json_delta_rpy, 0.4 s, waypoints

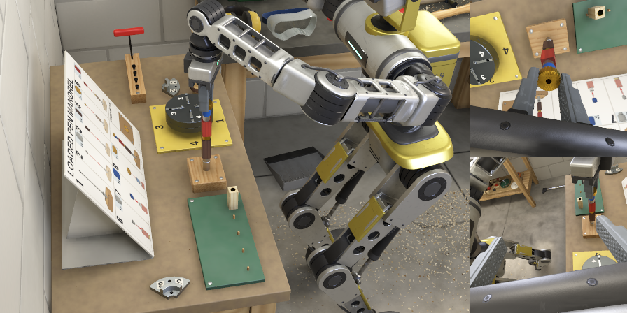R 419 -126 391, -14 83 -54, 99 9 -11, 110. L 501 80 230, 0 0 -100, 50 87 0, 25. Base. Camera 819 1247 1146, -24 -71 -66, -96 29 3

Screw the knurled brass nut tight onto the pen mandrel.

{"right": {"position": {"x": 0.0, "y": 0.1, "z": 0.0}}, "left": {"position": {"x": 0.3, "y": 0.2, "z": 0.1}, "rotation": {"roll": 0.0, "pitch": 0.0, "yaw": 0.1}, "grip": 0.35}, "base": {"forward": 0.1, "left": 0.0, "turn_left": 0.0}}
